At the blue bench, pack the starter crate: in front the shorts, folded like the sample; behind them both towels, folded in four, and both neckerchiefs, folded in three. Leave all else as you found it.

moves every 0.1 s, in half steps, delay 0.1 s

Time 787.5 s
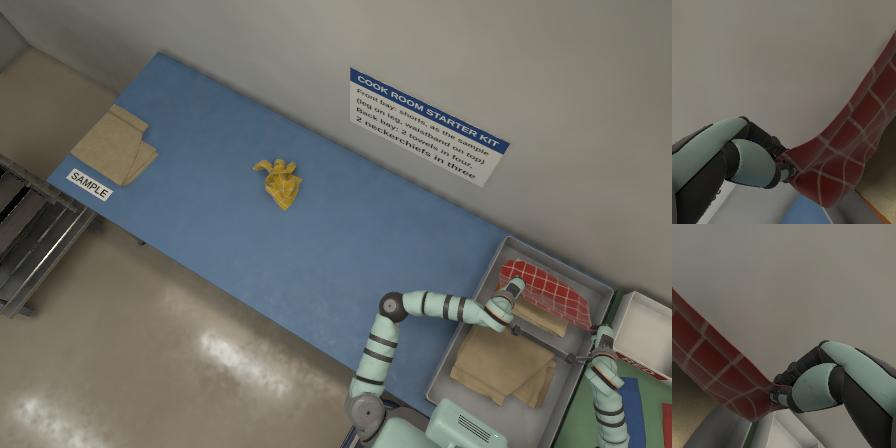C570 R680866299517594530545465582000t514539604i519543606m504538604e679877209 L624866333517594529438533429000t513459603i519456606m503461603e533859314

R498496500 L498498498
hold
L496496497
L498494500
R498494500
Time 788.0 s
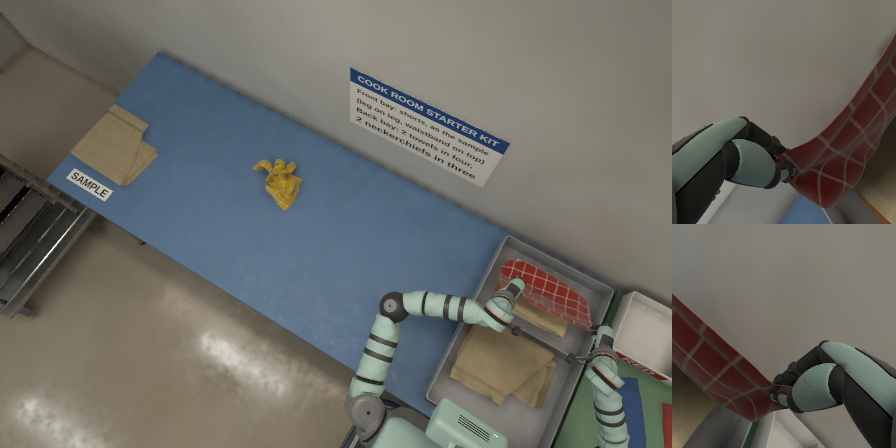C570 R681866299517594530545466582000t514539604i519543606m504538604e679877209 L625866333517594529438533429000t513459603i519456606m503461603e533859314

hold
hold
hold
hold
R495496493 L495496493
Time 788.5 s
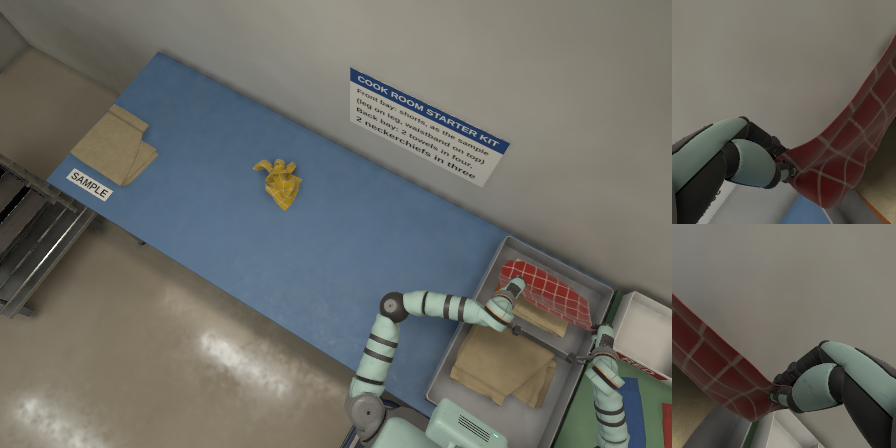C570 R681866300517594530545466582000t514539604i519543606m504538604e679877210 L625866333517594529438533429000t513459603i519456606m503461603e533859314

R491496491 L494496489
R492496489 L492496489
R492496487 L492496489
R492496489 L492498489
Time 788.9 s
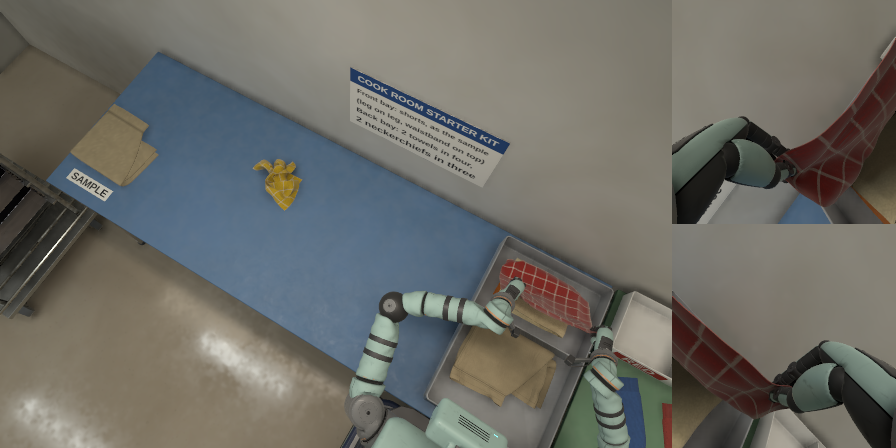C570 R680866298518594530545465582000t514539604i519543606m504538604e679877209 L624866331517594529438533429000t513459603i519456606m503461603e532859314

R493496491 L492498489
R495498493
L496496497
hold
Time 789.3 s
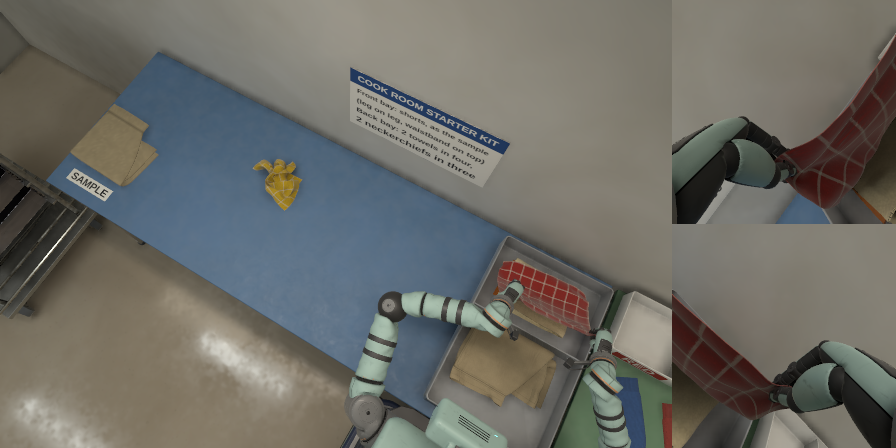C570 R679866296517594530545466582000t514539604i519543606m504538604e680877207 L623866329517594529438533429000t513459603i519456606m503461603e532858315

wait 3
R500496502 L500496502
R503496509 L503496509502500498500
R506496515 L506498515
R509498518502500498500 L509500518
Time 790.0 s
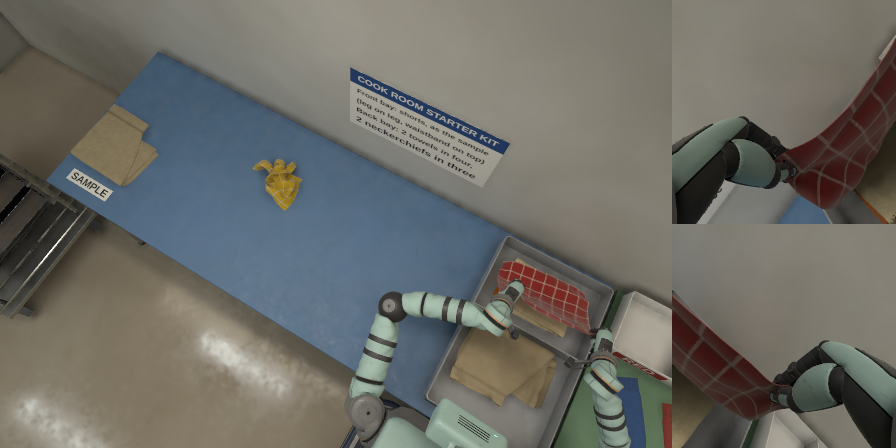C570 R680866297517594530545466582000t514539604i519543606m504538604e680877208 L624866330518594530438534429000t513459603i519456606m503461603e532859315

R511498520 L511498518
R509498518 L509498518502500498500
R507498517502500498500 L509498520
R509498518 L509500520502500498500
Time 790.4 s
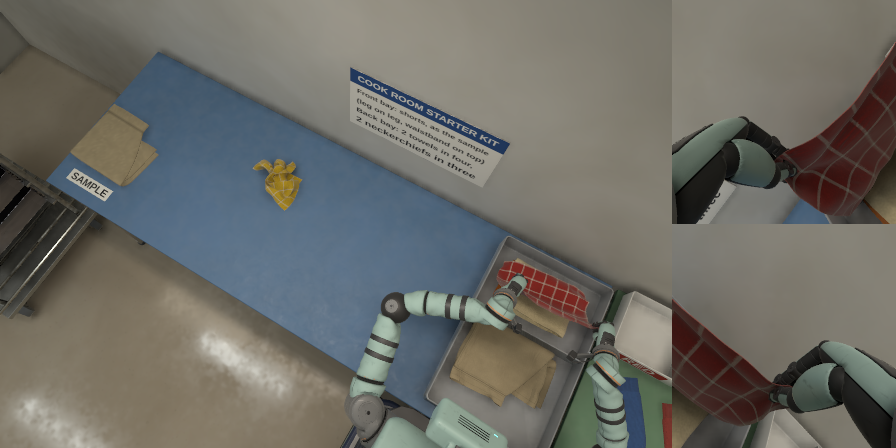C570 R683866302518593531545465582000t514539604i519543606m504538604e678877212 L627866336518593531438535430000t513459603i519456606m503461603e535860314

R509500520 L509500518
R509500520502500498500 L507500517
R509500518 L507500517502500498500
R508500515 L509500518
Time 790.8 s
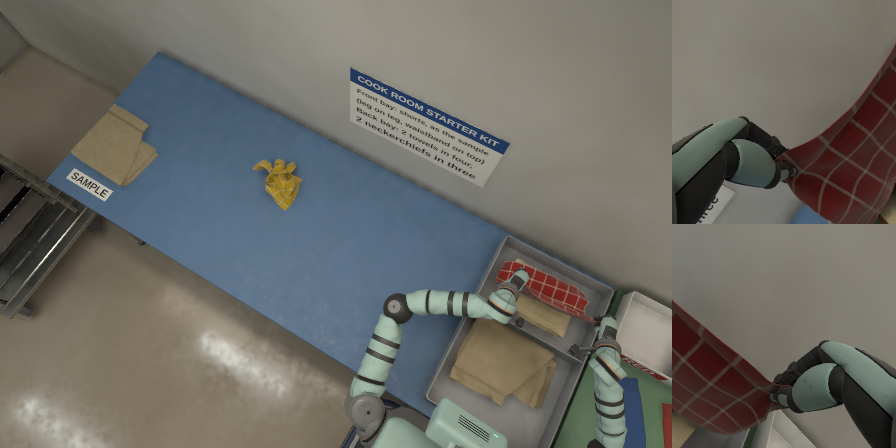C570 R685867307519593532544463582000t514539604i519543606m504538604e677878215 L629867340519593531438536430000t513459603i519456606m503461603e536861314

R508502515502500498500 L507502517502500498500
R510504516 L508504515504500499500
R507504517504500499500 L508506515
R508506515505500497500 L508508515502500498500
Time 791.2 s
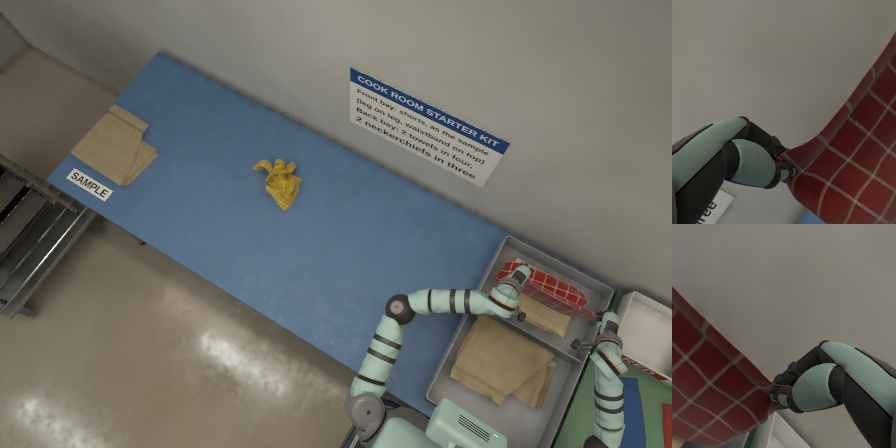C570 R687868310519593533544462581000t514539604i519543606m504538604e676879216 L632868344520592533438538431000t513459603i519456606m503461603e538862313

R508510515 L508510515502500498500
R508510515502500498500 L508510515504500499500
R508510515504500499500 L508510515505500497500
R508512515 L506510515
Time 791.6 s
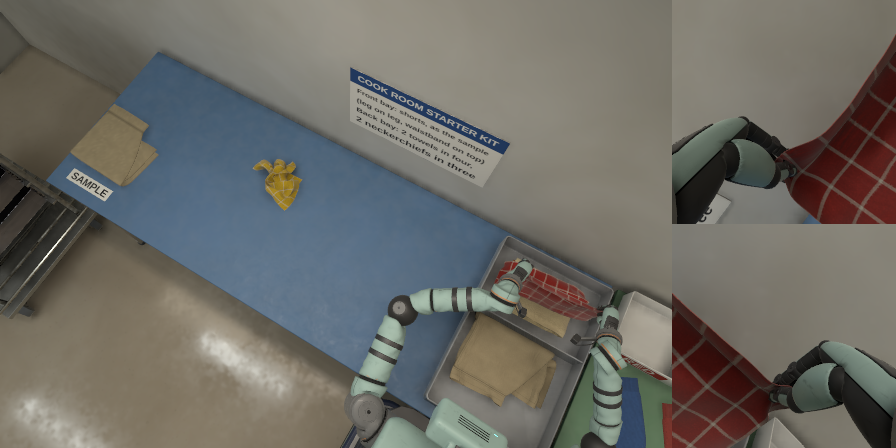C570 R690871315520591535543460581000t514539604i519543606m504538604e675880218 L634871348520592535439539431000t513459603i519456606m503461603e540864313

R506510515503500496500 L506510515502500498500
R506508515 L508510515504500499500
R508508515504500499500 L508510515
R510508516505500497500 L508508515502500498500
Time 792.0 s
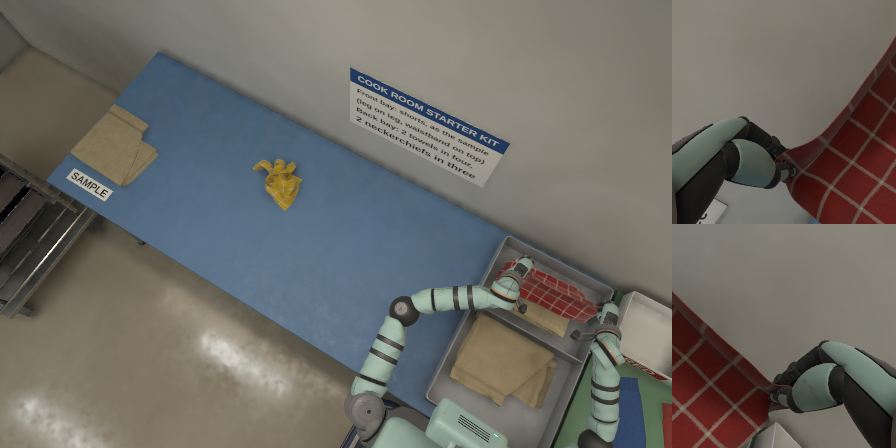C570 R692874318522591537543458580000t513539604i519543606m504538604e674882220 L636874352522590537439542432000t513459603i519456606m503461603e541866312

R508508515 L507508517505500497500
R508506515502500498500 L507508517
R507506517504500499500 L508508515502500498500
R507508517 L508506515504500499500
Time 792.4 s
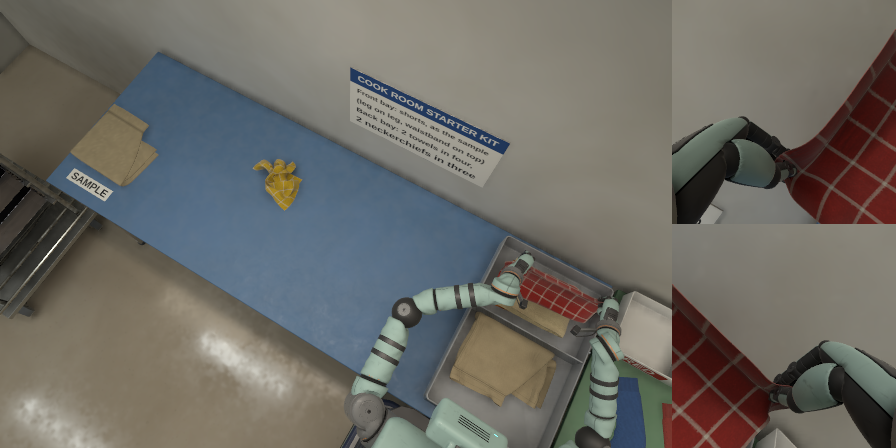C570 R695876323523589539542455579000t513539604i519543606m504538604e672883222 L639877356523589539440544433000t513459603i519456606m503461603e544868311

R508508515503502496500 L507506517505500497500
R510506516505502497500 L508508515
R507508517504500499500 L508508515502500498500
R508508515502500498500 L508508515504500499500
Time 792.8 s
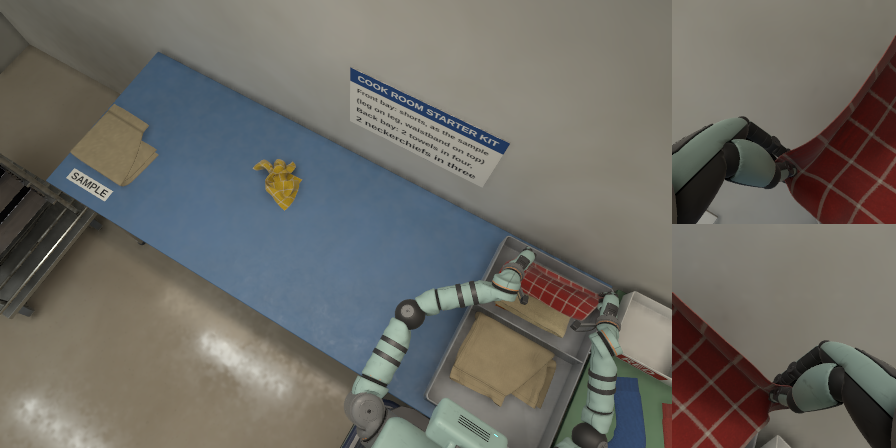C570 R698879327524588541542452577000t513538604i519543606m504537604e671884225 L642879361524588540441547434000t513459603i519456606m503461603e546869310

R508508515503500496500 L508508515
R506508515505500497500 L506510513503500496500
R506510513 L506510513505500497500
R506510513502500498500 L506510513
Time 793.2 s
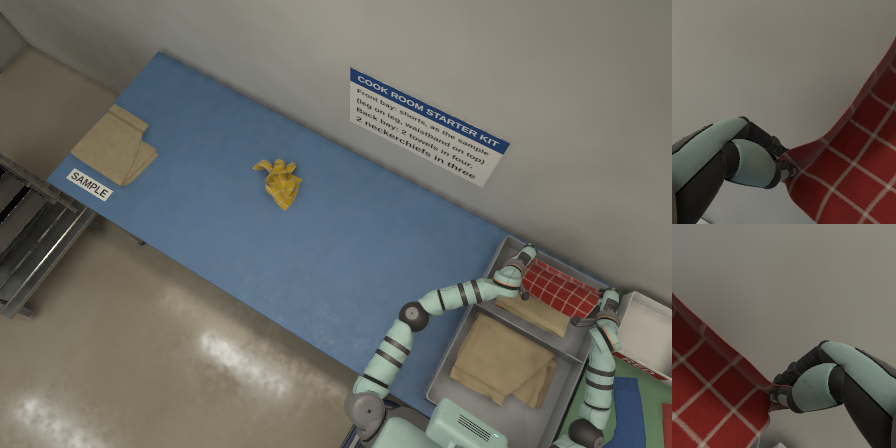C570 R699881331526587543541450576000t513538604i519543606m504537604e669884226 L644881364525587542441549435000t513459603i519456606m503461603e548870309

R506510513504500499500 L504510511502500498500
R504510511504500499500 L502512510502500498500
R505514509502500498500 L504514511502500498500
R505514509 L505514509502500498500
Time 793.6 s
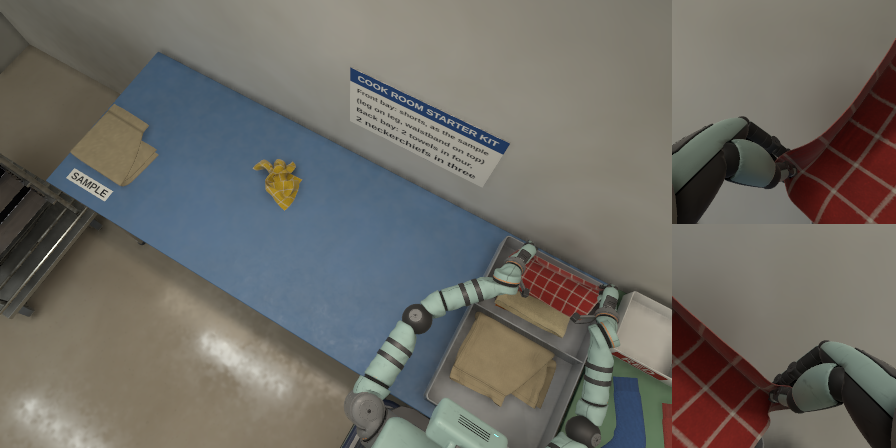C570 R701885334526586545541448575000t513538604i519543606m504537604e668885228 L646885368526586544442550436000t513459603i519456606m503461603e551871307

R503516509502500498500 L503516509502500498500
R503516509 L501518506502500498500
R501512506 L499514504
R500508502 L498508502
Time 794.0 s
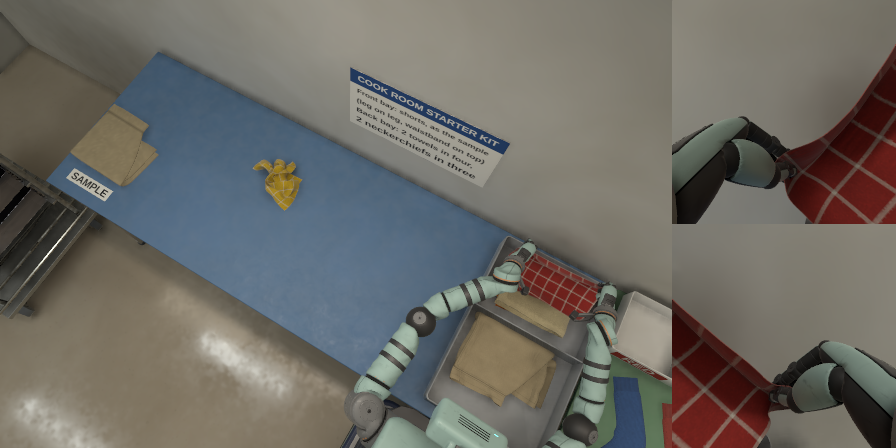C570 R703889337527585546540447575000t513538604i519543606m504537604e666886230 L647889370527585545442552437000t513459603i519456606m503461603e554873305

R498502500 L496502499
hold
hold
hold
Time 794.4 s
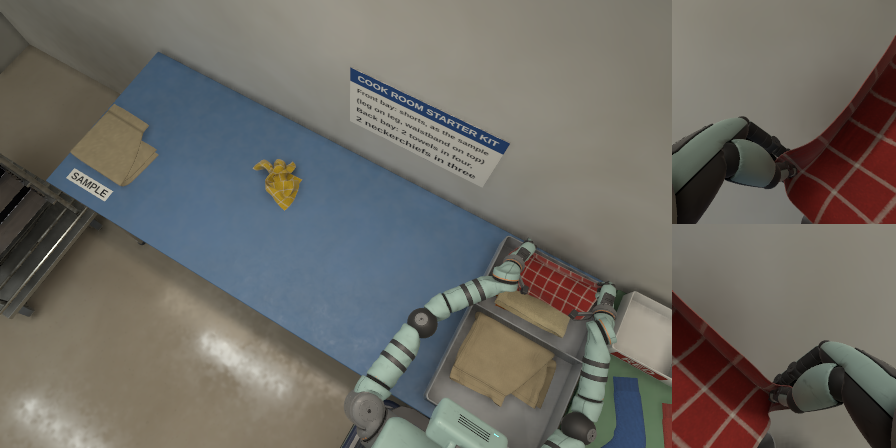C570 R704890338527585546540447575000t513538604i519543606m504537604e666886231 L648890371527585545442552437000t513459603i519456606m503461603e555873305

hold
L495498495
hold
L493498495
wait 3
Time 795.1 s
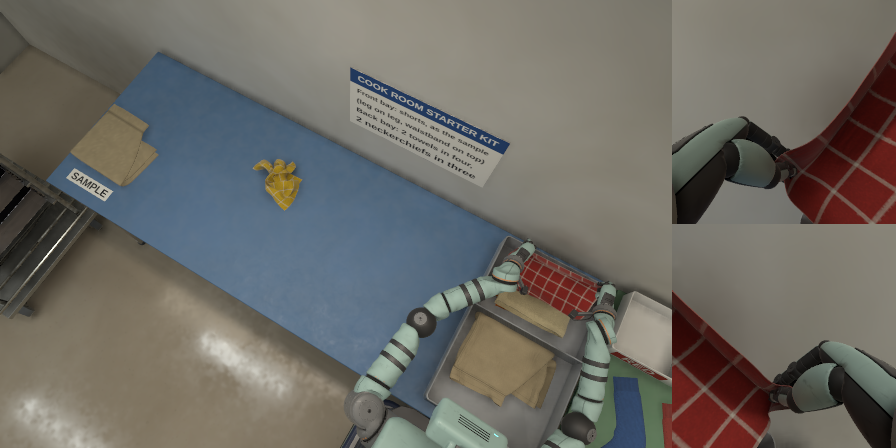C570 R704890338527585546540447575000t513538604i519543606m504537604e666886231 L648891371527585545442552437000t513459603i519456606m503461603e554873305

hold
R495500495 L495500493
R493504493 L493504491
R492508489 L490508488
R490510486 L488510486e489506508
R490510486 L488510486
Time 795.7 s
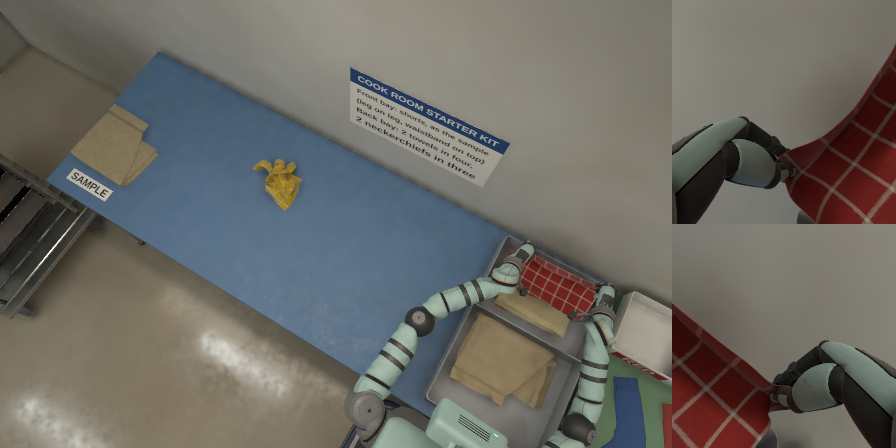C570 R703892337527585546540447575000t513538604i519543606m504537604e667888229 L647892370527585545442552437000t513459603i519456606m503461603e552875306

R490510484 L488510486
R490510484 L488512486
R490510486 L488510484
R490508486 L488508484
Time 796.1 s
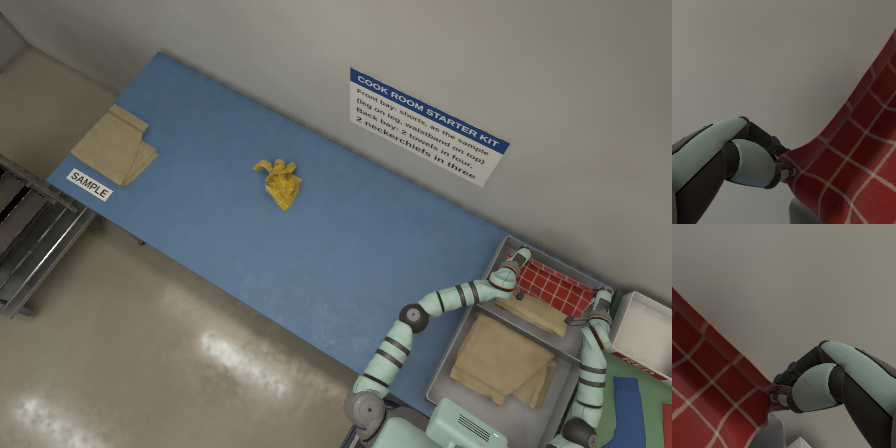C570 R701895334527585546540447575000t513538604i519543606m504537604e668891226 L645895367527585545442552437000t513459603i519456606m503461603e549876309

R488508484 L488508484
R488506484 L488508484
R490506486 L488506484
R490506486 L488506486
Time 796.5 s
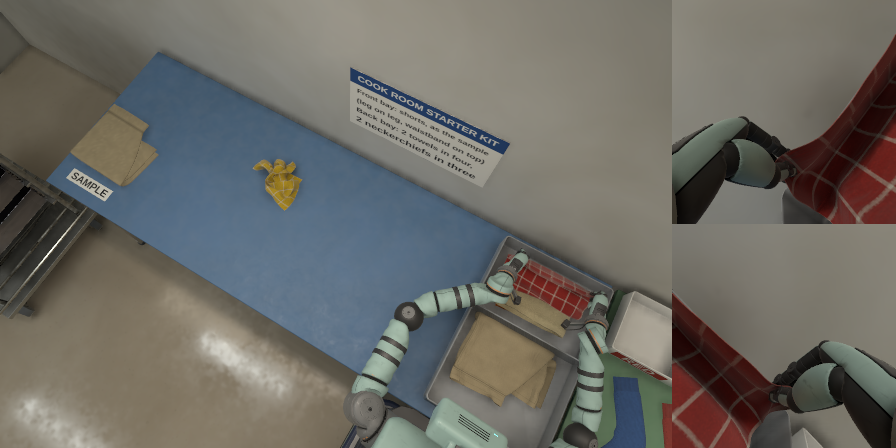C570 R699898331527585546540447575000t513538604i519543606m504537604e670895222 L643898364527585545442552437000t513459603i519456606m503461603e544879311

R488506484 L490506484
R488506484 L490506484
R490506484 L488506484
R488506484 L488506484
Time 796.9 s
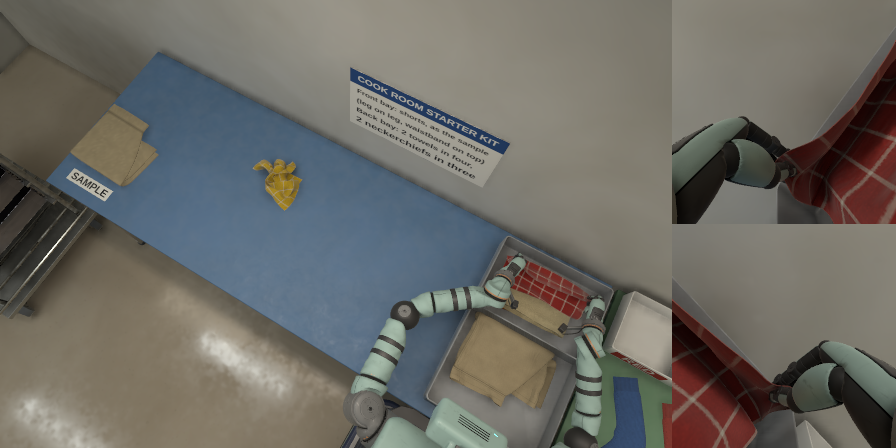C570 R698900328527585546540447575000t513538604i519543606m504537604e671897220 L642900361527585545442552437000t513459603i519456606m503461603e542881312

R488504484 L488506484
R489504482 L489506482
R489502482 L489504482
R488504484 L486502484
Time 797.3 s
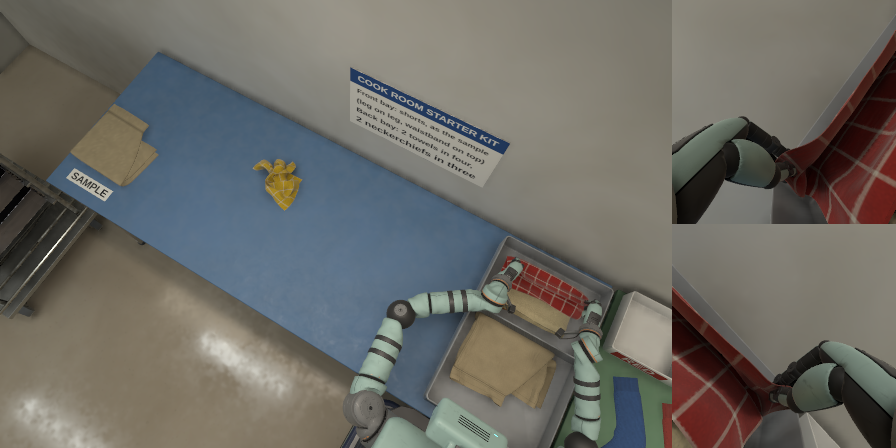C570 R695902324527585546540447575000t513538604i519543606m504537604e672901215 L640902357527585545442552437000t513459603i519456606m503461603e539883313

R488504484 L486504484
R487502482 L489504482e493502503
R487502482 L489502482
R489502482 L487502482
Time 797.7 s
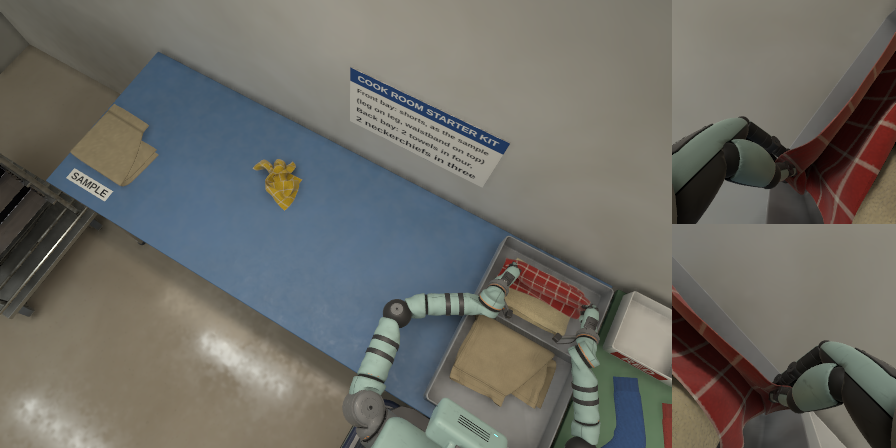C570 R693903321527585546540447575000t513538604i519543606m504537604e673903212 L637903354527585545442552437000t513459603i519456606m503461603e536884314

R488502484e504502488 L489502482
R490500486 L490500484
R492498489 L492500489
hold
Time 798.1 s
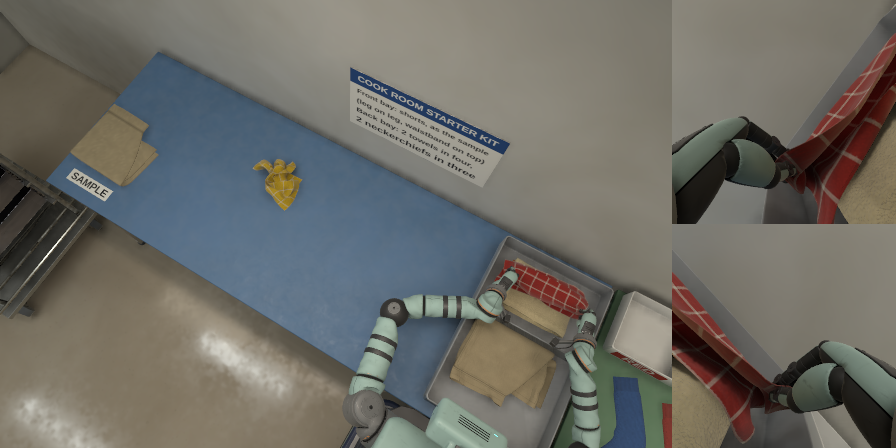C570 R692904318527585546540447575000t513538604i519543606m504537604e674903210 L636904351527585545442552437000t513459603i519456606m503461603e535885315

hold
hold
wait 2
L500494498
hold
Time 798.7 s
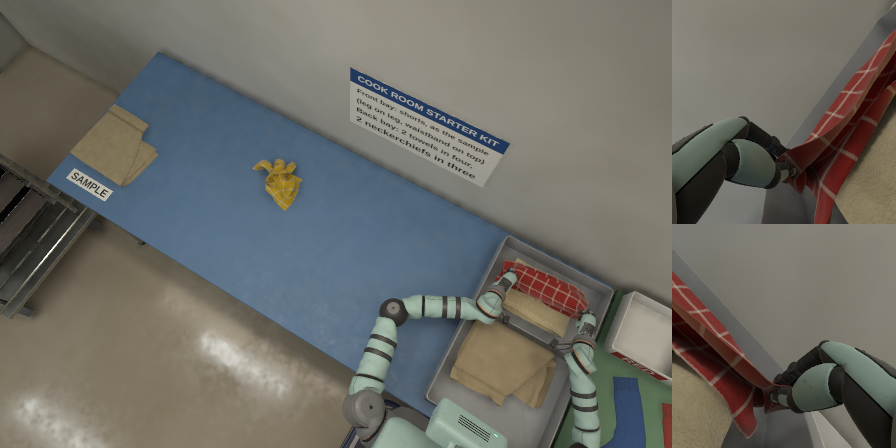C570 R691904317527585546540447575000t513538604i519543606m504537604e674904209 L635905350527585545442552437000t513459603i519456606m503461603e535886315

L498496500
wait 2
R498498500 L498498500
R500498502 L502498502
R501498504 L501498504
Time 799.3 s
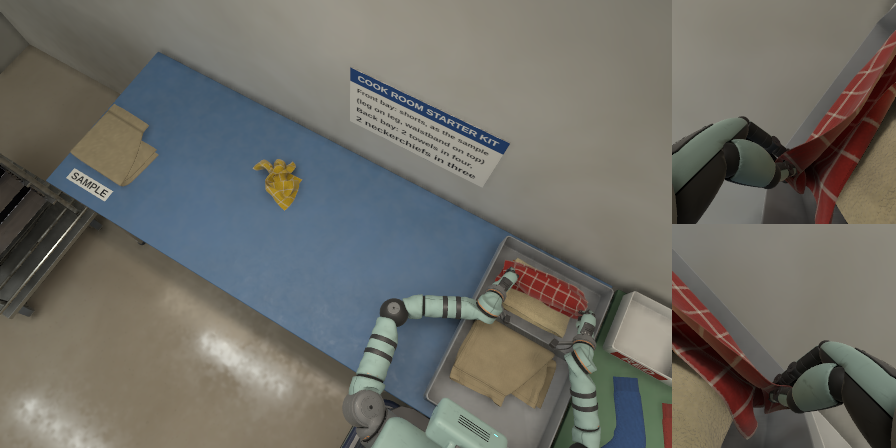C570 R691904317527585546540447575000t513538604i519543606m504537604e674904209 L636904350527585545442552437000t513459603i519456606m503461603e535886315

R501498504 L499498504
L500498502
hold
hold
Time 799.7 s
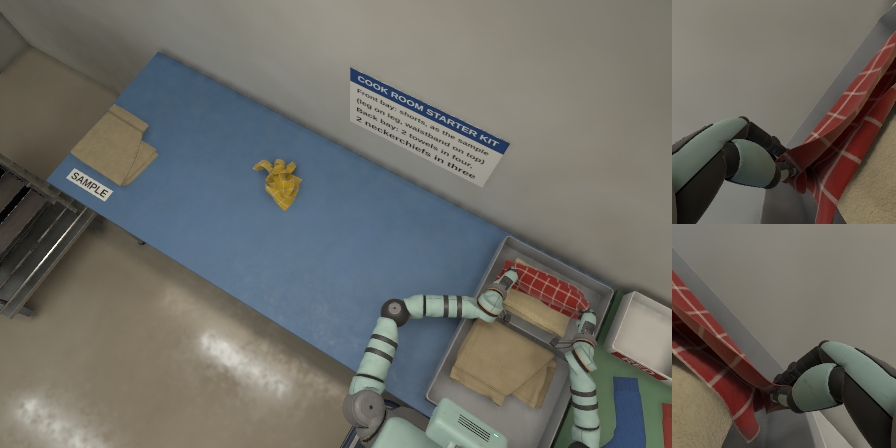C570 R692905318527585545540447575000t513538604i519543606m504537604e674903210 L636905352527585545442552437000t513459603i519456606m503461603e536886315

R498496500
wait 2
Rt504532480i496476486 Lt505472482i496524487m501507496
Rt502518491i497487494m500502500 Lt502485492i498512494m500497500
Rt500489501i500512501m499523503 Lt500516502i499489500m499478503
Rt499467501i500531500m500533502 Lt500535502i499468500m499469503
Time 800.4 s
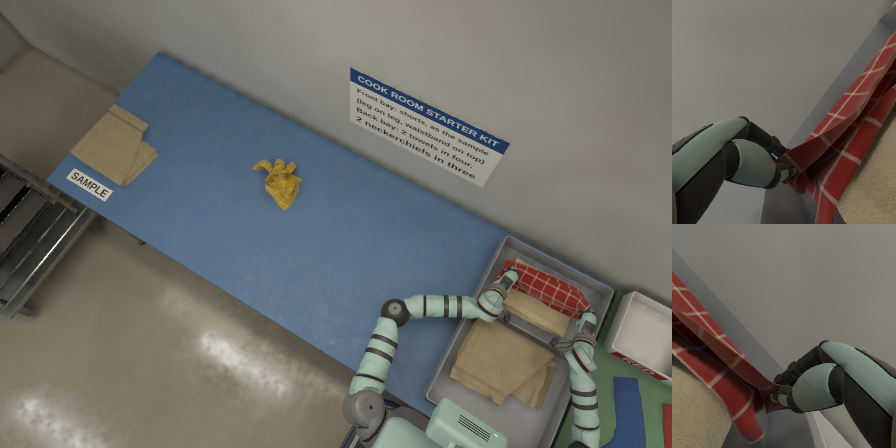C570 R692905319527585546540447575000t514538604i520543606m504538604e674903210 L637905352527585545442552437000t513459603i519456606m503461603e536886314

Rt499464501i497531500m500536501 Lt500538502i497469499m499467502
Rt499470499i498524498m500522499 Lt500531500i498476499m501480500
Rt500486499i497510498 Lt500514499i499492499m501489500
Rt500495499 Lm501496500
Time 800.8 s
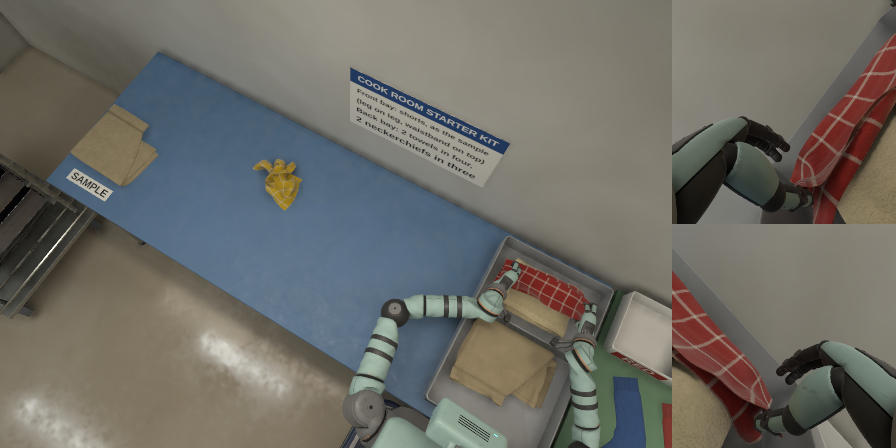C570 R692905319527585546540447575054t513507605i519573606m503574606e674903210 L636905352527585545442552437054t513493605i518425606m502427606e536886314

Rt500499500i499501500
hold
hold
Lt500499500
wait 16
R493490491 L491490491
